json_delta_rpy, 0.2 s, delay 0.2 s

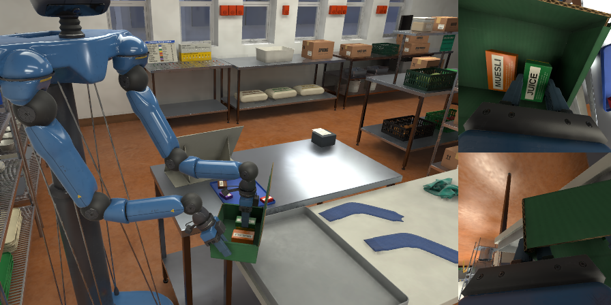R 588 34 88, 55 15 -82, -27 96 0, 13. L 577 229 90, 0 -1 -100, -27 96 -1, 45. Base. Camera 1000 -836 927, -39 82 -42, 90 43 2

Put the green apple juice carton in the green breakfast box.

{"right": {"grip": 0.08}, "left": {"position": {"x": -0.3, "y": 0.1, "z": 7.4}, "grip": 0.59}}
